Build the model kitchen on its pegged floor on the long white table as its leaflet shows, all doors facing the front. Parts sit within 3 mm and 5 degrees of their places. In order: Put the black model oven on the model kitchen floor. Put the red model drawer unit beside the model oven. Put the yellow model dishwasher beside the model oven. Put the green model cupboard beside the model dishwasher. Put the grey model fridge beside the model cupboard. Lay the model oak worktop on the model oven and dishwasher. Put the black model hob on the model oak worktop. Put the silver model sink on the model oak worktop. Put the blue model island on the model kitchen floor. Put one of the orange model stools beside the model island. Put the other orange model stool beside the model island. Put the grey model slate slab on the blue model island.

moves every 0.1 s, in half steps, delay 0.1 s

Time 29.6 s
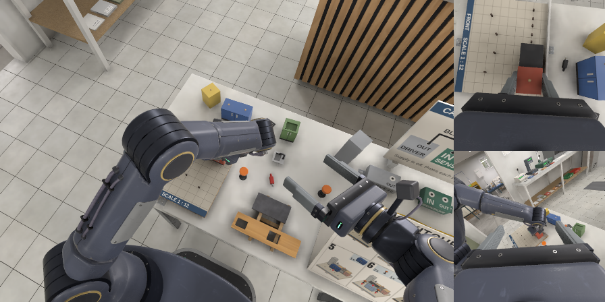C565 R539627299441527576580531551110e541571195 L492700343452585523544500590046e474597296

L499508499
L499506499
L499504499
L499502499
hold
hold
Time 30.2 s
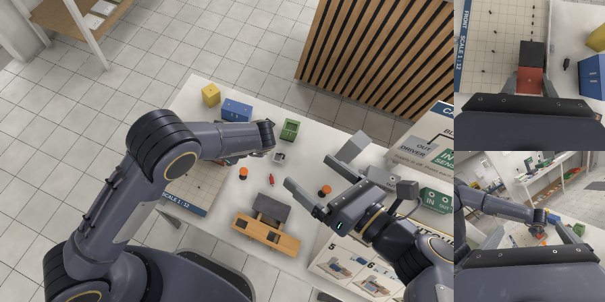C565 R539627299441527576580531551110e541571195 L493702343452585523544500590046e475598297

hold
hold
hold
L499498499
hold
hold
hold
L497498500500500500525
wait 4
L499500499
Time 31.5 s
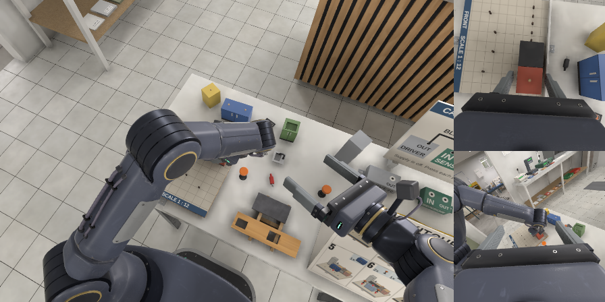C565 R539627299441527576580531551110e541571195 L493702344452585523544500590071e475598297

L500496497
L501488496
L506474497
L510454498500506500500
L509444506500514500500
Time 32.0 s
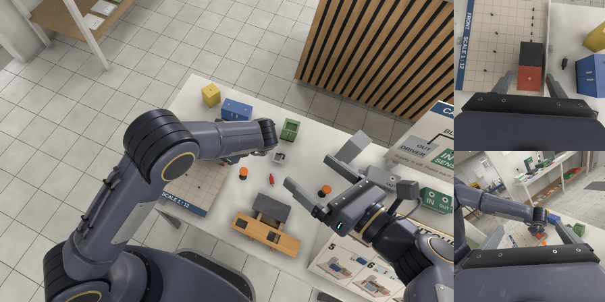C565 R539627299441527576580531551110e541571195 L494698343452585523544500590071e474597296

L502456521501524501500
L493472533503534506500
L491482538503538506500
L489486540504538504500
L489488540504538504500
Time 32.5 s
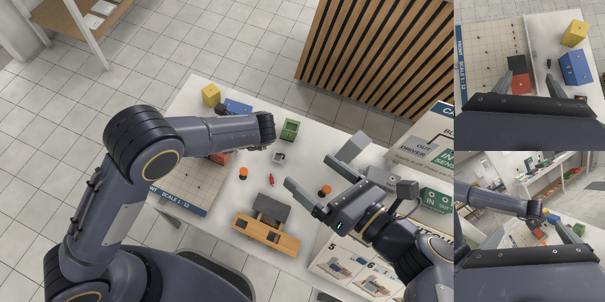C565 R539627299441527576580531551110e541571195 L494689350458583537566501575071e469591294

L489490540504538504500
L489492540506538503500
L489494540506538503500
L489492540504538501500
L488494538504538501500
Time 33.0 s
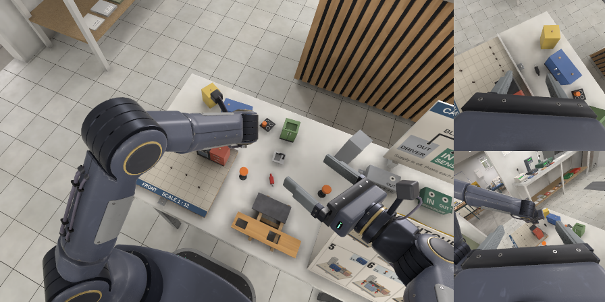C565 R539627299441527576580531551110e541571195 L492687361471580553588501547071e463588295

L488494538506538500500
L491494538506538500500
L491494538506536500500
L489496537507536501500e482494504
L491496535507538501500e482496504
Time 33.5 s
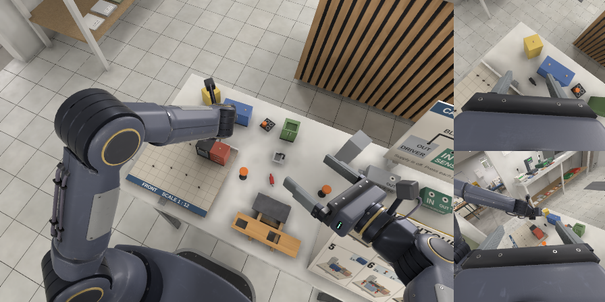C565 R539627299441527576580531551110e541571195 L489686372491577563599500514071e456585297

L491496535506538500500e477496509
L491496538504538499500e476498513
L491498535504536499500e480502514
L492498534507536498500e479506516
L492500534506538497500
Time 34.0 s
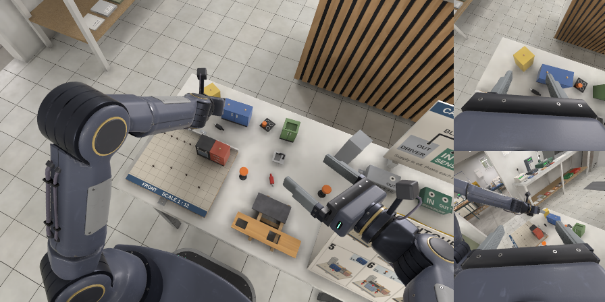C565 R539627299441527576580531551110e542571195 L487686382514574566598501479071e450584299

L491502533506538497500
L489502534506538497500
L492500534506538497500
L492502534506538497500
L493506533504538496500
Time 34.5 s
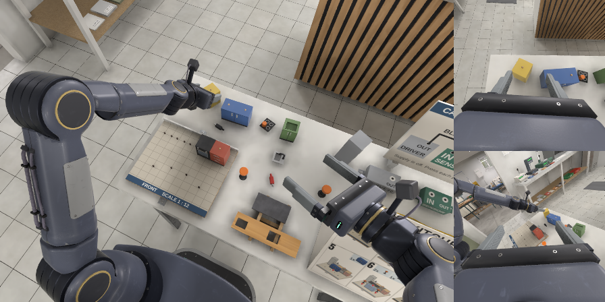C565 R539627299441527576580531551110e541571195 L485687392538570560584501446071e433589310

L493510530504536496500
L492514526504532496500
L493516521504526496500
L495516517503522497500
L496516513503516497500
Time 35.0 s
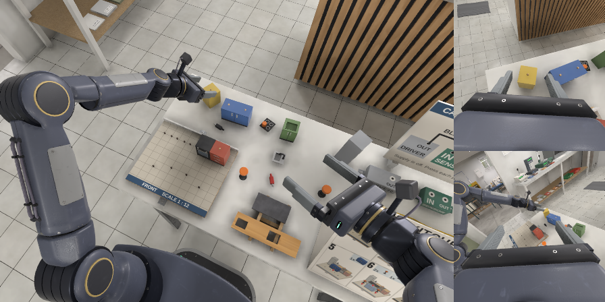C565 R539627299441527576580531551110e541571195 L483691399556567549566501425071e417600320

L497512506501510499500
L497506503501506499500
hold
L499500499
hold
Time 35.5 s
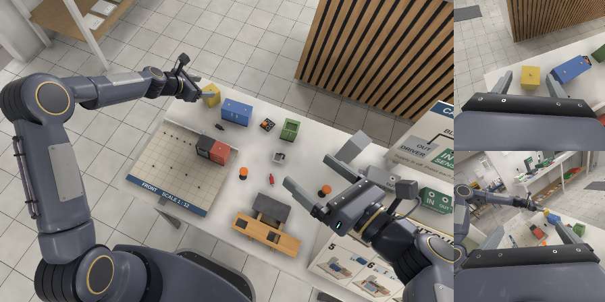C565 R539627299441527576580531551110e541571195 L483693401560566546560501420071e414606323

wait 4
L500498497
hold
L501498499
hold
hold
L503506500
L509514503499500499500
L514526505
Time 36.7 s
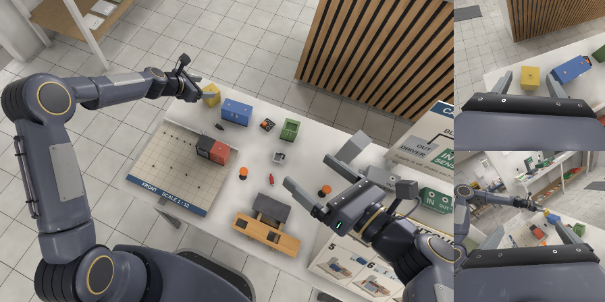C565 R539627299441527576580531551110e541571195 L484695401560566545560501420071e414606323

L518532507500498500500
L517532508500498500500
L514522508
L509516506
L504508501
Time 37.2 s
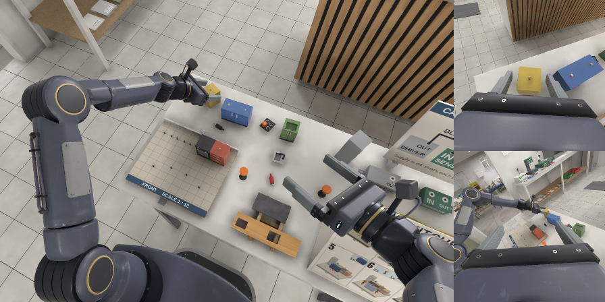C565 R539627299441527576580531551110e541571195 L488702403560566545560500420071e417613327

L501504499
hold
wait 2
L499496499500500500464
hold
hold
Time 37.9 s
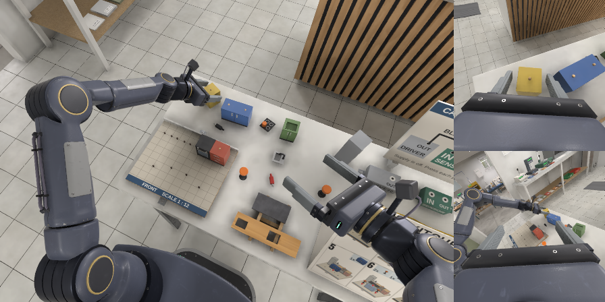C565 R539627299441527576580531551110e541571195 L488703404560566545561500420071e417614328

hold
hold
hold
L499494499
L499484499
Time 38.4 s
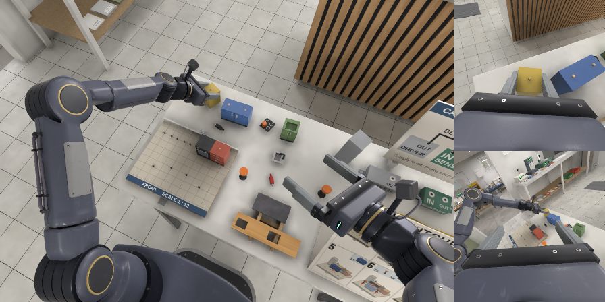C565 R539627299441527576580531551110e541571195 L488703404560566545561500420046e418614328

L499468496500496500500
L496460487500486500500
L493458482500476500500
L490468479500468500500
L488476475500464500500
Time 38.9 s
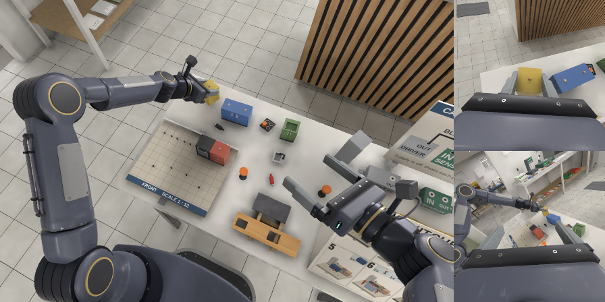C565 R539627299441527576580531551110e541571195 L487695401554566552570500429046e418607324

L487484473500462500500
L485488472500464500500
L485490472500464500500
L484494473501462501500
L485494472501462501500
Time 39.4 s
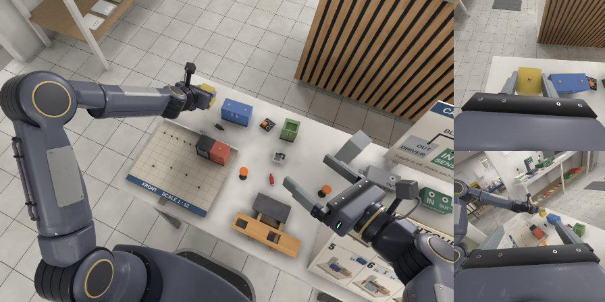C565 R539627299441527576580531551110e541571195 L483692395533566568590500457046e419600319

L487494470500464500500e531486491
L484496471500464500500
L484496471500462500500
L484498471500462500500
L485498469499464501500
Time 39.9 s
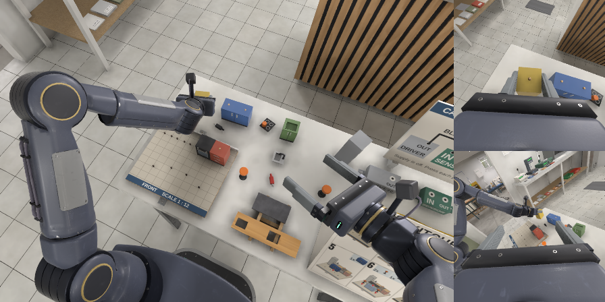C565 R539627299441527576580531551110e541571195 L479691387508566575600500490046e426596317

L484498468499462501500
L485498469500462500500
L485498469500462500500
L484500468500464500500
L485500466501464501500
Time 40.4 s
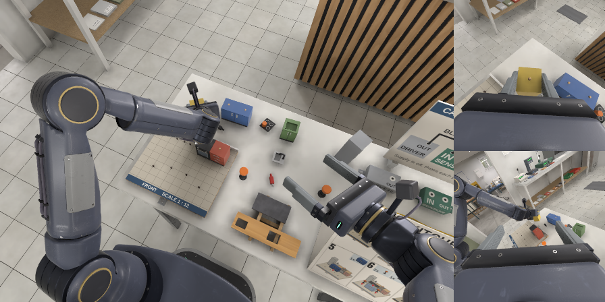C565 R539627299441527576580531551110e541571195 L476691379481566573597500525046e434596317

L485500466501462501500
L485498466500462500500
L485500466500464500500
L487500465500464500500
L485502463500462500500
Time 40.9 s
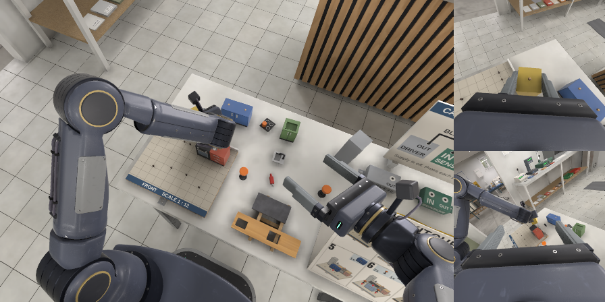C565 R539627299441527576580531551110e541571195 L472691370458566562583500556046e441598317

L487502465500462500500
L487502465500462500500
L487504465500464500500
L491506466500468500500
L491506469500470500500
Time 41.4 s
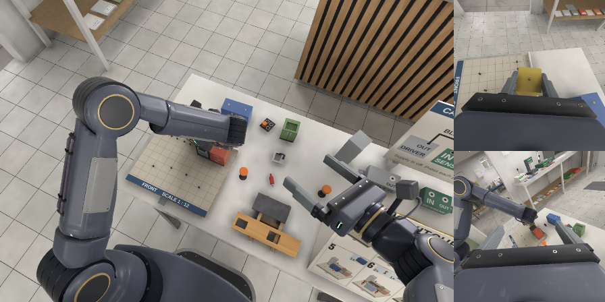C565 R539627299441527576580531551110e541571195 L469692361439566544559500581046e447602318

L494508475500474500500
L495514479500480500500
L498516484500488500500
L501514493
L501510496
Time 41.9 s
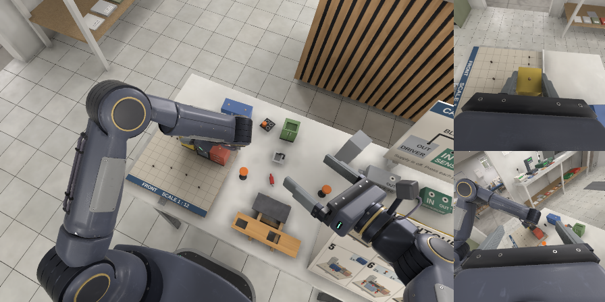C565 R539627299441527576580531551110e541571195 L468696356432566533544500590046e451605319

hold
L499500499
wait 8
L497498500
hold
hold
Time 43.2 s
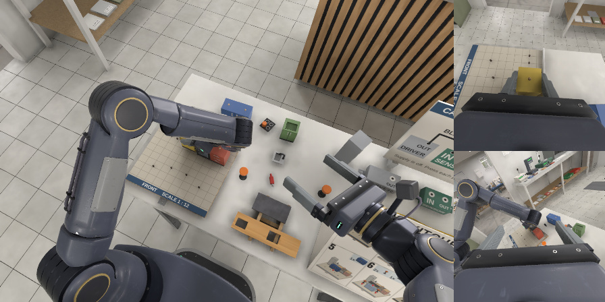C565 R539627299441527576580531551110e541571195 L468697355432566533544500590046e452606319

hold
L500500497
L503500494
L504500496
L504500496
L501502496
hold
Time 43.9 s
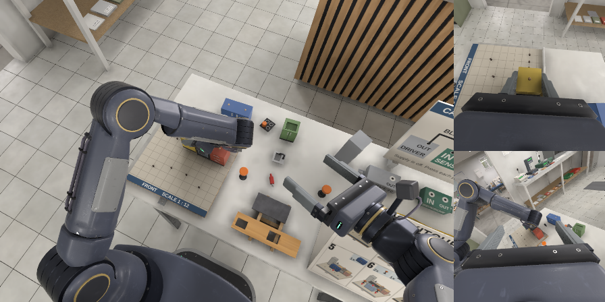C565 R539627299441527576580531551110e541571195 L469697355432566533544500590046e452607319

L499502499
L499506499
L499508499
L499508499
L497508500
